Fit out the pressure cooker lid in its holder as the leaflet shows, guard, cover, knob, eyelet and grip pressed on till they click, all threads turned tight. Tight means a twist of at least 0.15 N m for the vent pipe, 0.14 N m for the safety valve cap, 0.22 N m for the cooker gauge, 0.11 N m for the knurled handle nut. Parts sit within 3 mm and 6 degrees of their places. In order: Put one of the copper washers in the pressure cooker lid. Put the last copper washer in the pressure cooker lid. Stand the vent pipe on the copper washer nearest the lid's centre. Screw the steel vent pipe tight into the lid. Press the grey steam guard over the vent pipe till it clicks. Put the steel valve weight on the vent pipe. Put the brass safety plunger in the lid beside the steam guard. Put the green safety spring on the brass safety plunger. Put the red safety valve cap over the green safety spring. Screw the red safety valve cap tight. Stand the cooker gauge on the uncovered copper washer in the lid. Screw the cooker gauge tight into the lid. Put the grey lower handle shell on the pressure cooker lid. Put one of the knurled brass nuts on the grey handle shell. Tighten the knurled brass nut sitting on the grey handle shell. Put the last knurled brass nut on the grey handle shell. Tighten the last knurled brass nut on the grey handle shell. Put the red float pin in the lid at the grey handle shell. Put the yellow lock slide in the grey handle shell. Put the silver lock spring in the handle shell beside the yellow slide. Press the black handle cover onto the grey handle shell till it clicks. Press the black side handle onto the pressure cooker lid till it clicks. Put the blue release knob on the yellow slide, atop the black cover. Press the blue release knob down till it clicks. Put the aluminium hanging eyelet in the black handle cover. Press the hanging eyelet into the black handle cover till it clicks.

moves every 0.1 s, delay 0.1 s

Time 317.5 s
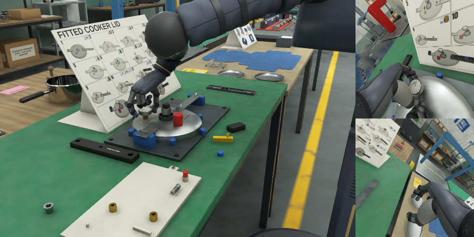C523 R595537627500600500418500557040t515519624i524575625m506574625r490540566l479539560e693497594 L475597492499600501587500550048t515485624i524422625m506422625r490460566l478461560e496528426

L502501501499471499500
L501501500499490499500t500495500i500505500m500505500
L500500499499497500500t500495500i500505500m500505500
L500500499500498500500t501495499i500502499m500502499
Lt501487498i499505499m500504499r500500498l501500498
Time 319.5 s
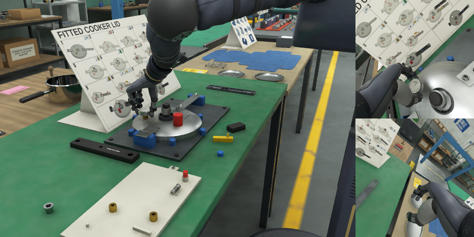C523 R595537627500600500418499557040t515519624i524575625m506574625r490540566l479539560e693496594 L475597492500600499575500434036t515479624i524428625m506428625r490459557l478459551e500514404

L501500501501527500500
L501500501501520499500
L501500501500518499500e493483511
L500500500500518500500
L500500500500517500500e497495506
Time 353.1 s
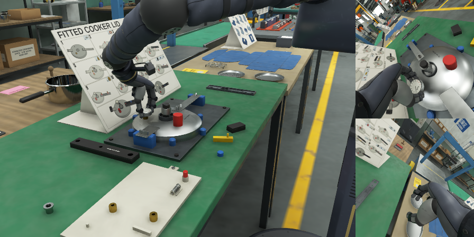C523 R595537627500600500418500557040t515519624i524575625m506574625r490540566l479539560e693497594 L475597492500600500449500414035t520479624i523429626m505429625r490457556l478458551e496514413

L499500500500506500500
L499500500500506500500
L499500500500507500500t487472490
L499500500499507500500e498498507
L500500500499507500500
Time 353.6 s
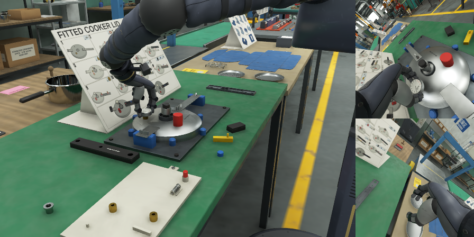C523 R595537627500600500418500557040t515519624i524575625m506574625r490540566l479539560e693497594 L475597493500600501442500419035t518479624i523428626m505429625r490457556l478458551e495515415

L500500499500507500500t489472491
L500500499500506500500
L501500499500507500500
L501500499500508500500
L501500499499511500500t488472490i499517495m502513495
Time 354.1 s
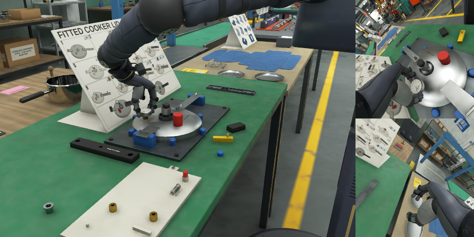C523 R595537627500600500418500557040t515519624i524575625m506574625r490540566l479539560e693497594 L475597493500600501434500425035t517479624i523428626m505430625r490457556l478458551e495515417

L501500499499514500500
L501500499500513500500
L500500499500510500500
L500500499500498500500
hold
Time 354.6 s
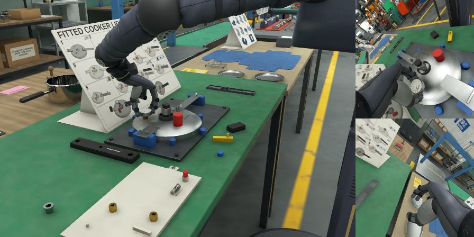C523 R595537627500600500418500557040t515519624i524575625m506574625r490540566l479539560e693497594 L475597493500600500423500436036t517480624i524428625m506430625r490457556l478458551e494516422

hold
hold
hold
L500500500500516500500
L500500500500527500500
L501500498499520500500t496474492
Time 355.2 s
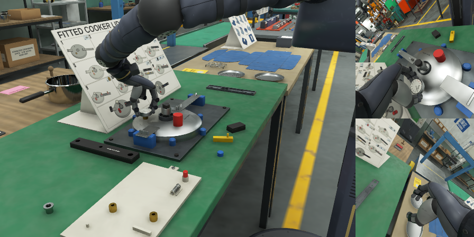C523 R595537627500600500418500557040t515519624i524575625m506574625r490540566l479539560e693497594 L475597493499600501421500439034t510479623i524428625m506431625r490457556l478458551e494516423

L502499495499508500500t507482496i498518495m500509496
Lt517480496i497519496m499513496
hold
Lt517480495i498519495
R500499498 L500500498500500500500t517479494 B500500500
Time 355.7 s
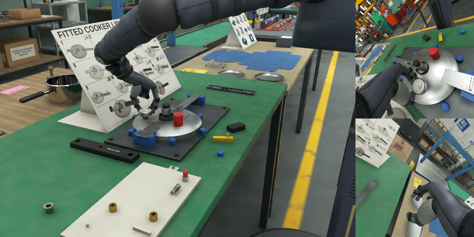C523 R595538627500600500418500557040t515519624i524575625m506574625r490540566l479539560e693497594 L475597495500600501411500454017t499467620i524431626m506438624r490457556l478458551e493517428

hold
Lt516476492i496522494m499512495
hold
L500500499500500500500
hold
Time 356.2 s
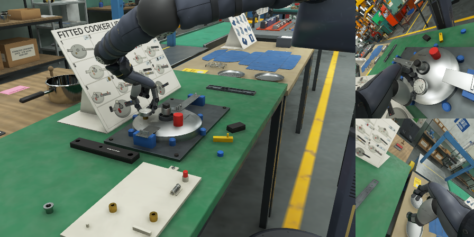C523 R595537627500600500418500557040t515519624i524575625m506574625r490540566l479539560e693497594 L475597495500600502411500454016t502467621i526433626m505442624r490457556l478458551e493517428

L500500497
Lt514474491i496523493m500508497
hold
Lt513479493i496519494m500504498r500500501l500500501
Lt512496500i496506497m501490502r500502504l500500503
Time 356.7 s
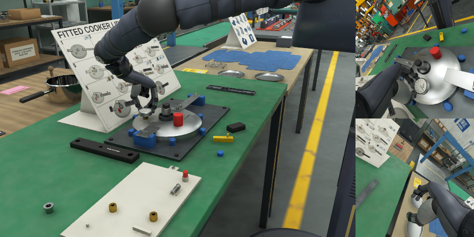C523 R595538627500600500418500557040t515519624i524575625m506574625r490540566l479539560e693497594 L475597496500600502411501454009t504465621i527433627m505448622r490457556l478458551e492517429

Lt509514503i498494499m501478504r500502508l501502506
Lt511519503i500489499r500502508l501502507
Lt510521503i499488499m500482502
Lt512515500i498493499m500491500r500501503l500501503
Lt507507500
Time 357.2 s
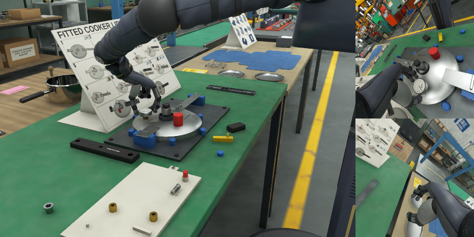C523 R595537627500600500418500557040t515519624i524575625m506574625r490540566l479539560e693497594 L475597495500600501411500454047t513485625i525422625m506424626r490459565l479460559e493517428

Lt501499500i499501500m500499500
Lt498496500
hold
Lt499498500
hold
hold
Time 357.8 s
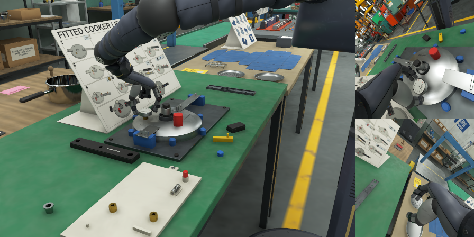C523 R595537627500600500418500557040t515519624i524575625m506574625r490540566l479539560e693497594 L475597495500600501411500454049t516485624i523422625m506421625r490460566l478461560e493517428

L500500497499493500500
L499501493499483500500
L499501491499477500500
L499500494500475500500
L499500497501475500500e505494477
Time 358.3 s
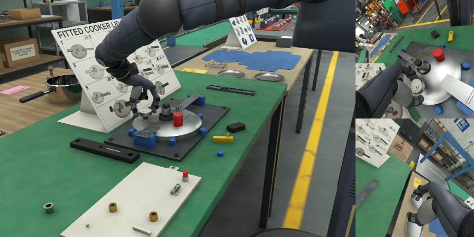C523 R595537627500600500418500557040t515519624i524575625m506574625r490540566l479539560e693497594 L475597492500600500427499432049t515485624i523422625m506421625r490460566l478461560e494517421

L499500499501475500500
L499499499500475500500
L500500499500475500500
L500500499501475500500
L500500498501475500500
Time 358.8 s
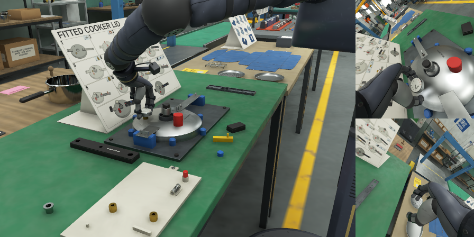C523 R595537627500600500418500557040t515519624i524575625m506574625r490540566l479539560e693497594 L474597492500600500467500406049t515485624i523422625m506421625r490460566l478461560e497514410

L500500498500475500500e503489489
L500500498500475500500
L500500499500476500500i500501500
L501500499500478500500
L501500499500480499500
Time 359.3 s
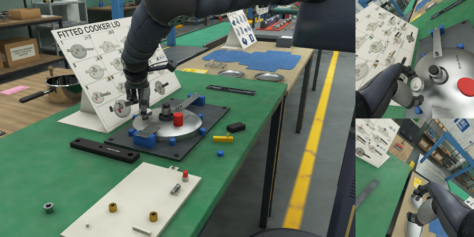C523 R595537627500600500418500557040t515519624i524575625m506574625r490540566l479539560e693496594 L474598491499600500513500401049t515485624i524421625m506421625r490460566l478461560e499508404

L502500499500479499500e504506494
L501501499500477500500e508516489
L500500499500476500500i500502500
L500500499500475500500
L499500500500474501500
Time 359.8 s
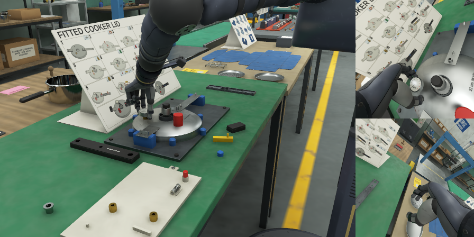C523 R595537627500600500418500557040t515519624i524575625m506574625r490540566l479539560e693496594 L475597491501600500553500415049t515485624i524421625m506421625r490460566l478461560e502512400

L500500500500475501500t500497500i500501500m500504500
L500500500500483500500t500495500m500505500
L500500500500493500500i500499500m500505500
L500500500500497500500t499496500m500502500
L500500500500498500500t499496500m500500499
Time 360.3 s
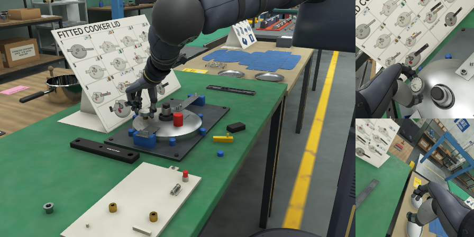C523 R595537627500600500418500557040t515519624i524575625m506574625r490540566l479539560e693496594 L475598491500600500576500435043t516481624i524421625m506425626r490460566l478461560e502517401

hold
Lt500496500
Lt500496500
Lt501492498i499505499m500504499r500500499l501500499
Lt502481495i499511499m500510498r500500497l501500497
Lt503471490i498516498m500515496
Lr500500497l501500497
Lt503470490i499516497m500515496r500500497l501500497
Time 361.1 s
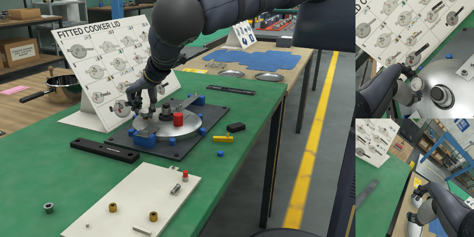C523 R595537627500600500418500557040t515519624i524575625m506574625r490540566l479539560e693496594 L475598491500600500577500436036t515476624i524423625m506426625r490460564l479461557e502517401

hold
Lr500500497l500500498
Li498515497r500499497l500500498
hold
hold
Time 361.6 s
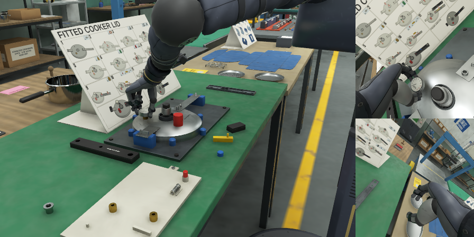C523 R595537627500600500418500557040t515519624i524575625m506574625r490540566l479539560e693496594 L475598491500600500577500436035t515476624i524424625m507427625r490460559l479461554e502517401

Lr500499498l500499499
hold
L501500501
Lr499499499l500499499
R500500500
hold
Lr500498499l500499499
hold
L501499501500506500500
L501499501500512500500
